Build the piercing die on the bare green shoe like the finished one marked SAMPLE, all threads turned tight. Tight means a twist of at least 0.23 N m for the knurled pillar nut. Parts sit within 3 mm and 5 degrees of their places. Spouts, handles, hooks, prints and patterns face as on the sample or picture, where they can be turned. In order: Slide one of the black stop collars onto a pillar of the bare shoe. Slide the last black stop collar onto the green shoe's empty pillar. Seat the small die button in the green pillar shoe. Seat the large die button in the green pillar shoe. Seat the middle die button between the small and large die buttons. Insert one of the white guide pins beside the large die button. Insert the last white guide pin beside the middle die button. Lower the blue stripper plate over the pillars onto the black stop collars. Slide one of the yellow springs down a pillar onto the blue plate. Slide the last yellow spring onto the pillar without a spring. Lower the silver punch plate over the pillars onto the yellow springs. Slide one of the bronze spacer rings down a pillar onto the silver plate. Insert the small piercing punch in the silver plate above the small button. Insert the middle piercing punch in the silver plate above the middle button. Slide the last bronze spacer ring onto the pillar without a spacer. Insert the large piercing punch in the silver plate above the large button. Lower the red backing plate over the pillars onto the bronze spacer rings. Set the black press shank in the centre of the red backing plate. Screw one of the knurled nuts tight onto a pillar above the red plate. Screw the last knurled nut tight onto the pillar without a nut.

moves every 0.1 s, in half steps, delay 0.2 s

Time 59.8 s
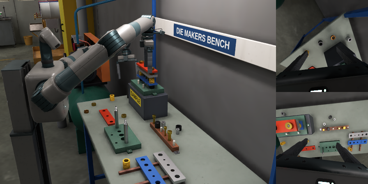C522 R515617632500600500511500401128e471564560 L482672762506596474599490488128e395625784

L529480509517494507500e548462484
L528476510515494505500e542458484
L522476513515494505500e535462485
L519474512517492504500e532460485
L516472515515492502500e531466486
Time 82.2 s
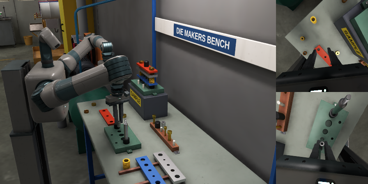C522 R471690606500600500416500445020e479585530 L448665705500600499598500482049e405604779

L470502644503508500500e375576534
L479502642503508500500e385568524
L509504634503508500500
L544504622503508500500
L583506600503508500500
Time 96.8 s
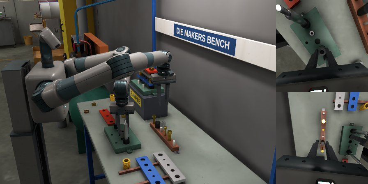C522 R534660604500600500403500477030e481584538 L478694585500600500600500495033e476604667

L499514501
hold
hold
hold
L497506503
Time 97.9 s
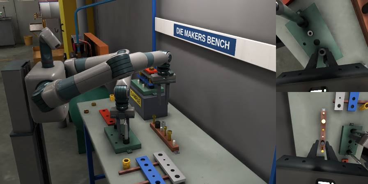C522 R534660604500600500403500477030e481584538 L478701585500600500600500495033e477609666

hold
R499498501
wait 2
L497506503
L497500503500500500510
hold
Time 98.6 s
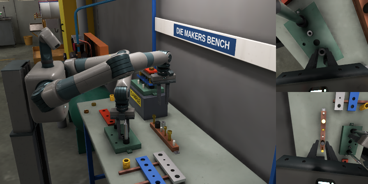C522 R534660604500600500403500477030e481584538 L478702585500600500600500495033e477610666

hold
hold
R496498504500502500512
R497504508500508500500 L499496501
R499512517500518500500 L499494501
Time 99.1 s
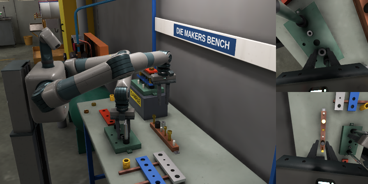C522 R534660604500600500403500477031e481584538 L478702585500600500600500495043e477610666

R501528531500538500500 L499486501
R501544547500556500500 L500474506
R502558560500572500500 L505464530
R504566568500582500500 L512458556
R506570573500588500500e521524581 L521462591e499472589
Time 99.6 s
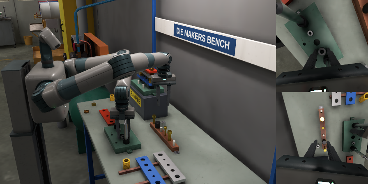C522 R535664608500600500400500494042e482585542 L478700585500600500600500495043e477609666

R505574575500590500500 L528470616e496474613
R504582574499590499500 L532476632500498500500
R503590572500588497500 L530480636
R503592561500576497500 L521480639
R503592548501560499500 L506480636501498501500
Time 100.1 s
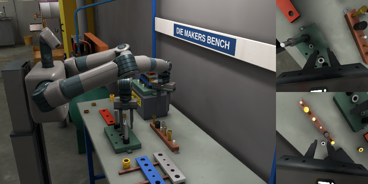C522 R536680623499600499418500557042e486591560 L484693605500600500600500496043e476602689

R500576530501538499500 L473476626
R498560515501520499500 L439474613501498501500
R498536504 L408470595e459468598
R497520500 L390470584500498500500e455464588
L382470578
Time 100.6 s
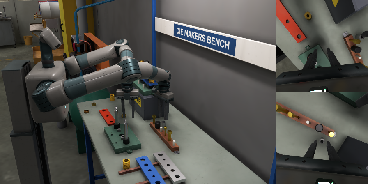C522 R537696631500600500441500580042e488598567 L483689628500600500600500497043e471600710

L381470574501498501500
R499500499500500500500 L388472567501498501500
L400476559
R499498499 L422482545501498501500
L444486531
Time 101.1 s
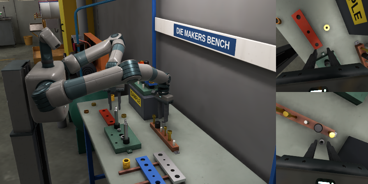C522 R537698631500600500441500581042e489600568 L459683646501600499600499498043e460592729

L468492515
L484496506
L493498501
hold
hold
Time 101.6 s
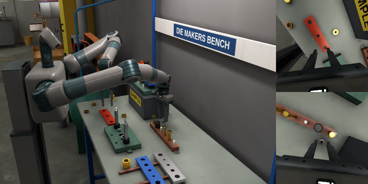C522 R537698631500600500441500581042e489600568 L450681652500600500600500499043e457591732

hold
hold
R497498497 L498498494
hold
hold
R497498497
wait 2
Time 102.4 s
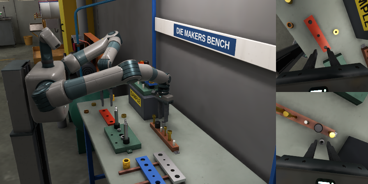C522 R537698631500600500441500581042e489600568 L450681651500600500600500499043e458590732

R499504499
R499510499
R499522499
R499528499e510538499
R499528499e511542498
R499522499
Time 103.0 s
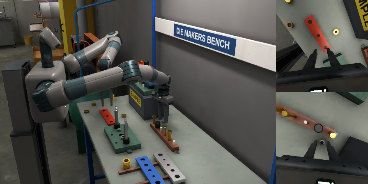C522 R537701631500600500441500581042e489601568 L450681651500600500600500499043e458590732

R499514499
hold
hold
R499498499500500500460
R499498499500500500460
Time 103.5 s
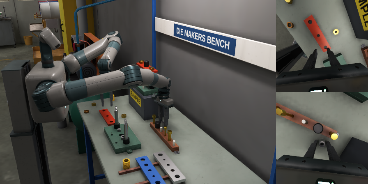C522 R537705631500600500441500581042e490605567 L450681651500600500600500499043e458590732

R499498499500500500472
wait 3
R496486498
R496472498
R499444499
R499416499
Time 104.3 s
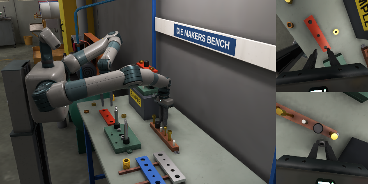C522 R537703631500600500441500581027e490605567 L450681651500600500600500499043e458590732

R495390497
R486374494500494500500
R460382479500482500500
R434400462500468500500e474428440
R406438445500454500500e474438416
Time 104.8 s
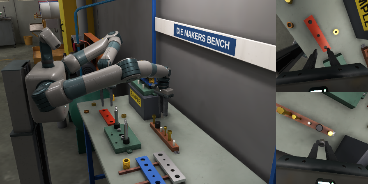C522 R536683630500600500439500579027e487593563 L450681651500600500600500499043e458590732

R389470435500444500500e475454405
R380498430500438503500e478472402
R375510429500436503500
R375516429500436503500
R375518429500436503500
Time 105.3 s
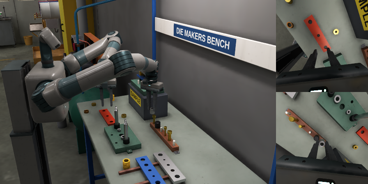C522 R515677618501600500414501552027e481583544 L450681651500600500600500499043e458590732

R374520427500436503500
R374520427499436501500e477502419
R375522429499438501500e476504425
R379526433499440501500e478508434
R394532441500446503500e485516444
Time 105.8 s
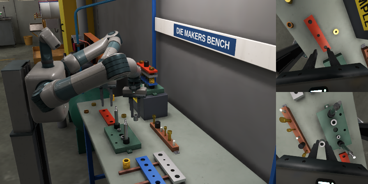C522 R491681604501600500400501510027e476582526 L450681651500600500600500499043e458590732

R415538452500456503500
R444540470500472503500
R467538484
R485526495
R493516498500498500500
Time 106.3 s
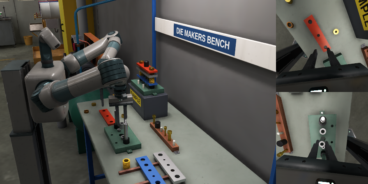C522 R475688595500600500402500482027e474585518 L450681651500600500600500499043e458590732

hold
hold
hold
hold
hold
R499498501
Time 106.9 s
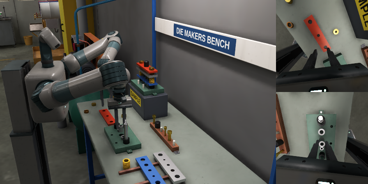C522 R474691595500600500402500481027e475587518 L450681651500600500600500499043e458590732

R500498503
hold
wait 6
R497510500
R499522499
R499530499
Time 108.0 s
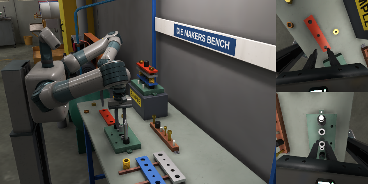C522 R475691595500600500402500481027e475587519 L450681651500600500600500499043e458590732

R499532499
R497528500
R497522500e508512509
R497514500
hold
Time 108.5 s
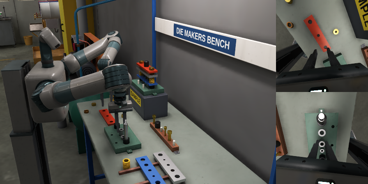C522 R475697595500600500402500481027e478591520 L450681651500600500600500499043e458590732

hold
hold
R497506500
R497512500
R497520500
R497524500
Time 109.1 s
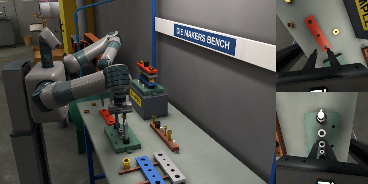C522 R475698595500600500402500481027e478591520 L450681651500600500600500499043e458590732

R497524500
R497522500
R497516500
hold
hold
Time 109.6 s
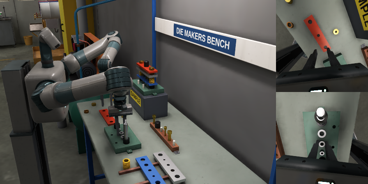C522 R475702595500600500402500481027e479594521 L450681651500600500600500499043e458590732

L500500500
hold
hold
R497506500
R497500500500500500510
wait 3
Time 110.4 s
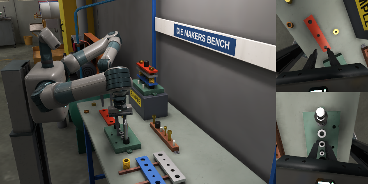C522 R475702595500600500402500481037e479594521 L450681651500600500600500499043e458591732

hold
hold
R500494500
R500486500
R500478500
R503472497
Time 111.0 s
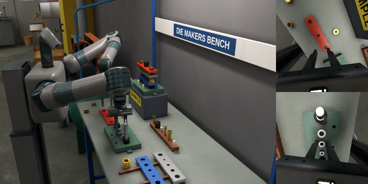C522 R475702595500600500402500481037e479594520 L450681651500600500600500499043e458591732

R506470495500500500491
R518472490e487482485
R529476485e487488482
R547482474
R566486466
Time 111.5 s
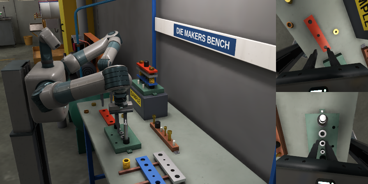C522 R476697594500600500402500481028e477591518 L450681651500600500600500499043e458591732

R589486453500498500500
R608484444
R619482438e485516462
R621482435
R623482437499498499500
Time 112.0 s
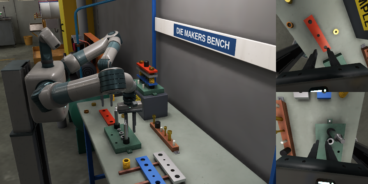C522 R490694587500600500402500480028e474592511 L450681651500600500600500499043e458591732

R624482438
R628482443
R631482448e517520517
R631484458e526520533
R631486470499498499500e534518550
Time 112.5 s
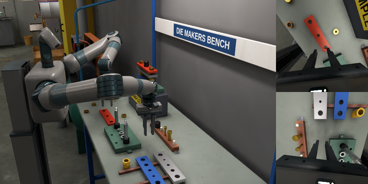C522 R516690574499600500402499479028e472596506 L450681651500600500600500499043e458591732

R619496480
R600508486
R566522493
R534528496
R513524499
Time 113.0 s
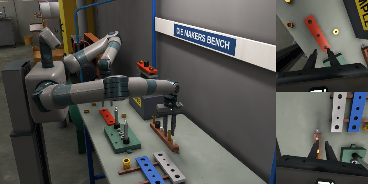C522 R541689567499600500402499478028e478600514 L450681651500600500600500499043e458590732

R503514500
hold
R497502503
R497500503
hold
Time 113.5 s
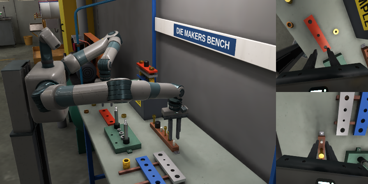C522 R546693567500600500402500478028e480604516 L450681651500600500600500499043e458590732

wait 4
R496496501
hold
hold
hold
R499504501
R499512501
R499522501
R499528501
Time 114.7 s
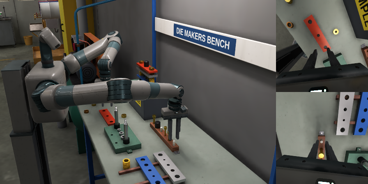C522 R546694567500600500402500478028e481604516 L450681651500600500600500499043e458591732

R499528501
R499522501
R499514501
hold
hold
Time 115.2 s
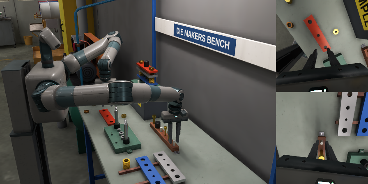C522 R546699567500600500402500478028e481607517 L450681651500600500600500499043e458590732

R499498501500500500472
hold
hold
R497498500
hold
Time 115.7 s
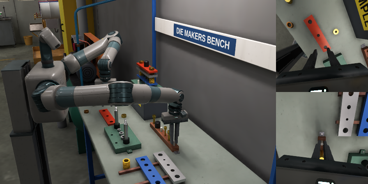C522 R546700567499600500402499478012e482607517 L450681651500600500600500499043e458590732

hold
R497486500 L509500495500500500484e503498495
R497472500 L522500486
R497456500 L549502470
R494446500 L573504456
R477440499 L598506445500502500500
R455438494 L614506436
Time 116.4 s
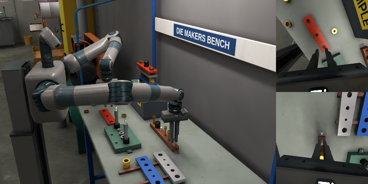C522 R546696567500600500402500478011e481605516 L455681648500600500600500499027e460591728

R424434490e462452454 L623506431e541526429
R397432487e448448439 L628508427500502497500e541524423
R376432484e439448431 L628508427e540526419
R365434483e433456428 L628508427500502497500e539530417
R361438482e432462429 L629508428499502499500e538534413
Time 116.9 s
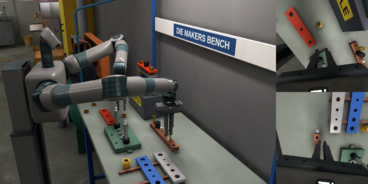C522 R536684566500600500402500478011e475597509 L476683636499600500600501498027e467595718

R361438482e432466432 L629508428
R360438487e433470439 L629508428499502496500
R360438493e436470449 L629508428499502496500
R359438504e442470458 L629508428
R362438516e449468470 L627510430500502497500
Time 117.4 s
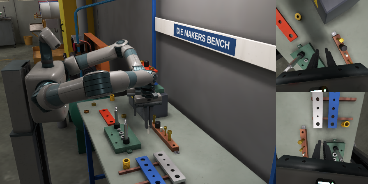C522 R507671562501600500402501478011e457587492 L505685620499600500600501496027e475603695

R366440533e462462488 L616518435500502497500
R370448549e475456508 L600526444
R379482559e496460522 L570532462499502496500
R394522562 L541534480
R425572548 L517526493
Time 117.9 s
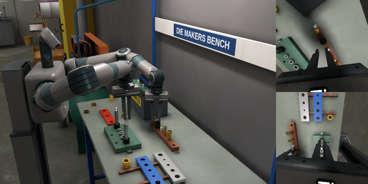C522 R480660567501600500402501478011e449579490 L528689606498600500600502495027e478612672

R454608530501498501500e549532526 L507518499
R478624514e553550520 L501508499
R490618504
R494594502
R494566502
